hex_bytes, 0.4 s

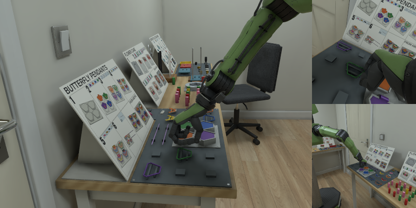R 71 400 747, -3 98 -20, -98 0 17, 2, tips 17 34 106, 18 60 107, 6 44 74, -10 41 66. Base. Camera 421, -2 32 95, 100 6 0

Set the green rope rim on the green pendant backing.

93773B8757F77E383AF7A800800800800800800800800800800800800800800800
